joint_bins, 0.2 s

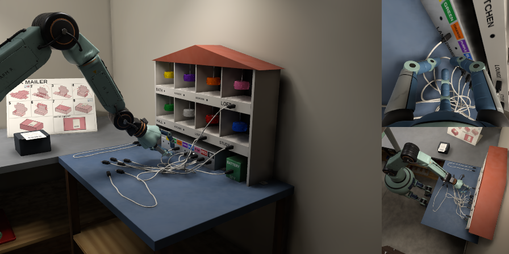R joints -8 36 103 18 -22 47, 661 78 50, 79 2 -61, 32 -86 39, 22, tips 0 -19 146, 16 10 147, -17 9 147. Torso joints 208. Base. Camera -17 -975 454, 58 78 -24, 80 -59 1

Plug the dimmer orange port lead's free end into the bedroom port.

128 135 119 129 130 127 39 128 128 128 128 128 128 128 128 128 128 128 128 128
